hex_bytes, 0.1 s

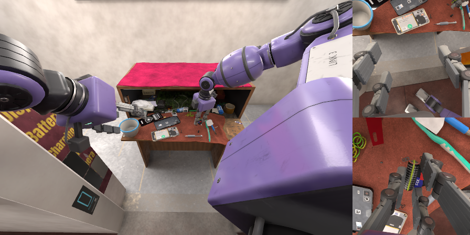R 135 483 525, -4 100 8, 40 9 -91, 17. L -150 251 276, 21 79 57, 96 -29 4, 83. Camera 1321, 0 67 74, 100 0 0

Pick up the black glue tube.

7A68537B781A7E8708ED280284888772F8D892E9ED
